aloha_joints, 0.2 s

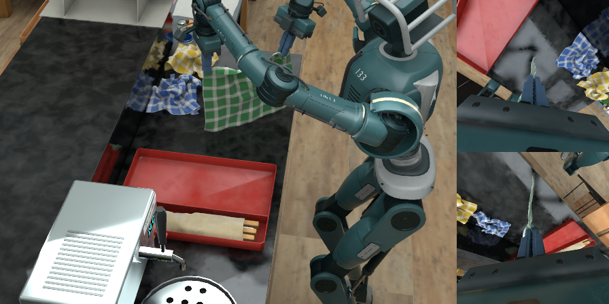R joints 129 36 -86 119 115 -86 34, 342 -66 258, 27 16 -95, -78 62 -12, 3. L joints 112 6 -84 50 101 -110 -106, 546 54 259, 1 0 -100, 46 -89 0, 3. Torso joints 417. Base. Camera 271 1597 1359, 10 -73 -67, -99 -14 1
[1.955, 0.109, -1.474, 0.867, 1.771, -1.914, -1.850, 0.02, 2.249, 0.625, -1.507, 2.079, 2.016, -1.507, 0.590, 0.03, 0.417, 0.000, 0.000, 0.000]

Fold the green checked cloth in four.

[1.954, 0.116, -1.471, 0.873, 1.769, -1.915, -1.877, 0.03, 2.256, 0.601, -1.512, 2.072, 2.014, -1.505, 0.629, 0.03, 0.417, 0.000, 0.000, 0.000]
